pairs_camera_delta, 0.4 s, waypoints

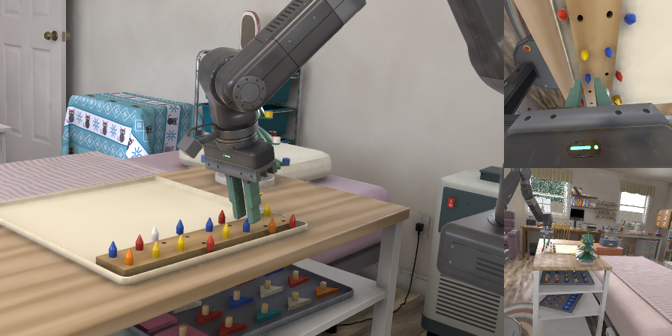R -9 70 1086, 12 91 39, -72 -19 66, 22. Base. Camera 1158, 6 -97 -22

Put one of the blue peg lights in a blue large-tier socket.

position x=-1 y=+12 z=+3 rotation rx=-0.1 ry=-0.1 rz=+0.5 grip=-13 | base forward=+0 left=+0 turn_left=+0.0
